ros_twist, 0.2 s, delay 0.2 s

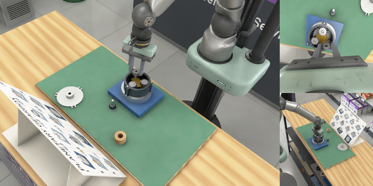R 460 -108 132, 9 3 -100, 31 -95 0, 32. Camera 1027 360 866, -51 -40 -76, -68 73 8

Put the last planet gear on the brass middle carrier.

twist: {linear: {x: 0.008, y: -0.006, z: -0.031}, angular: {x: 0.03, y: 0.03, z: -0.04}}
gripper: {position: 0.000}
